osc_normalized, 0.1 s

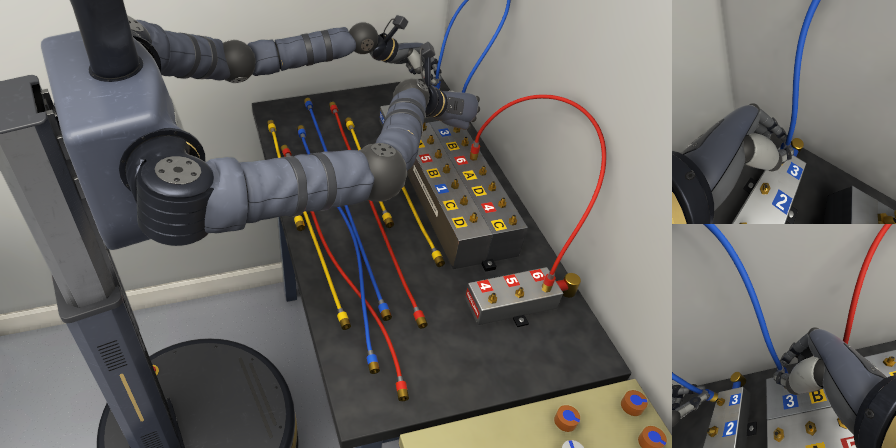R 764 79 1010, 43 60 -67, 81 -58 0, 0, tips 15 37 124, 17 57 126, 7 45 63, -11 43 56, -22 42 51. L 805 255 970, 43 -61 -66, -82 -57 0, 0, tips 15 -38 124, 16 -59 125, 7 -45 63, -10 -43 56, -22 -42 51. Base. Camera 8 -914 1888, 28 63 -72, 91 -41 0

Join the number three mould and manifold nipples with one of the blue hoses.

[0.000, 0.000, 0.000, 0.000, 0.000, 0.000, 1.00, 0.000, 0.000, 0.000, 0.000, 0.000, 0.000, 0.000, 0.000, 0.000, 0.000, 0.000, 0.000, 0.000, 0.000, 0.000, 0.000, 0.000, 0.000, 0.000, 0.000, 0.000, 0.99, 0.000, 0.000, 0.000, 0.000, 0.000, 0.000, 0.000, 0.000, 0.000, 0.000, 0.000, 0.000, 0.000, 0.000, 0.000, 0.000, 0.000, 0.000]
